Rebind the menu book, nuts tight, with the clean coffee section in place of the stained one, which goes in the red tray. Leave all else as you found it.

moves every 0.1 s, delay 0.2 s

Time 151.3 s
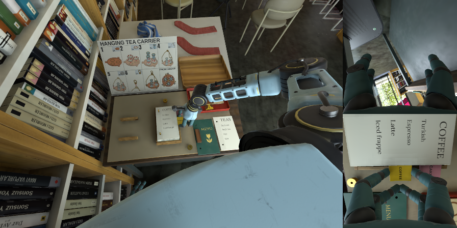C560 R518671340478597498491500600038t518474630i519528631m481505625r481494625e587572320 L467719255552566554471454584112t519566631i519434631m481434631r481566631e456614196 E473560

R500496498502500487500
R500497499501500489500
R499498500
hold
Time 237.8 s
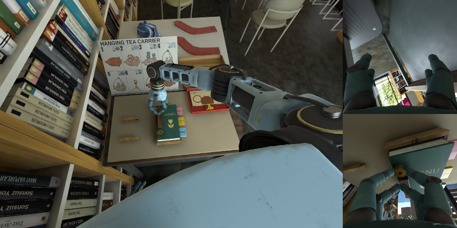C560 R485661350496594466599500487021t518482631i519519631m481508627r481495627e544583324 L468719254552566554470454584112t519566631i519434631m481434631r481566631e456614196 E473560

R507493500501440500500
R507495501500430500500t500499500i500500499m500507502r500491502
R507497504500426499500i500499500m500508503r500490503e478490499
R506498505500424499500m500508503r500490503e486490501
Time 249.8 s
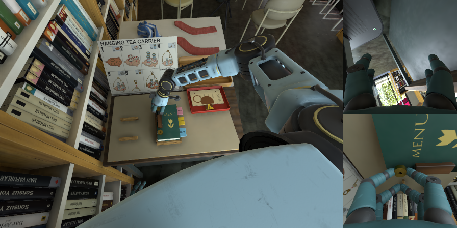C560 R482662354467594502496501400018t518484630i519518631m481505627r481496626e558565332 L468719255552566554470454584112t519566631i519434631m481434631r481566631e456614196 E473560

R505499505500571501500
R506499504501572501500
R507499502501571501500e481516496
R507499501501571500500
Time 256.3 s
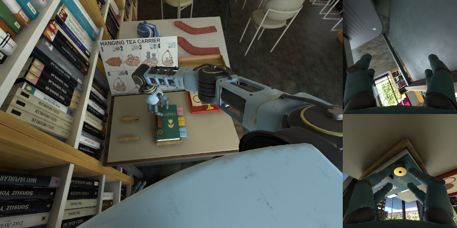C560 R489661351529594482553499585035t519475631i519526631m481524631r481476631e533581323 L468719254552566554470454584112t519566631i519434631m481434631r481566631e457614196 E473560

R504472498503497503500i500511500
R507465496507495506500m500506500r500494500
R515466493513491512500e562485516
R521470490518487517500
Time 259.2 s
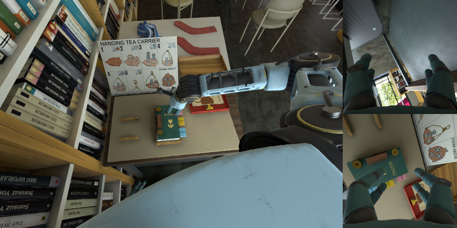C560 R504638345477591535524470592060t519462631i519538631m481538631r481462631e590568320 L468719255552566554470454584112t519566631i519434631m481434631r481566631e456614197 E473560

done
